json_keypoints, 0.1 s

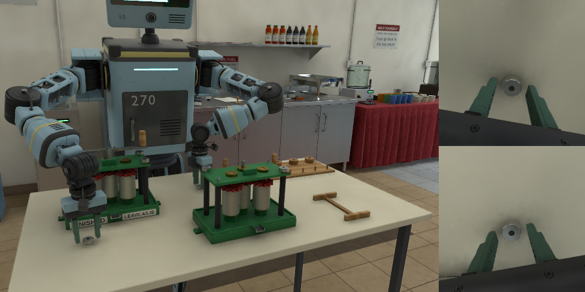R 508 -308 25, -1 0 -100, 19 -98 0, 45. L 246 126 25, 0 0 -100, 98 19 0, 45. Base. Camera 1470 -322 540, -88 38 -27, 39 92 1
{"right": {"points": [508.5, -308.4, 144.7, 501.5, -276.6, 24.8, 513.6, -340.3, 24.7]}, "left": {"points": [246.6, 126.1, 145.1, 277.9, 131.9, 24.9, 214.2, 119.7, 25.2]}, "base": [0.0, 0.0, 0.000]}

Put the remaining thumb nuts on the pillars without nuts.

{"right": {"points": [508.1, -309.5, 136.7, 501.8, -277.0, 16.9, 515.0, -340.5, 16.6]}, "left": {"points": [247.3, 124.9, 137.0, 278.5, 131.8, 16.9, 215.2, 117.4, 17.2]}}
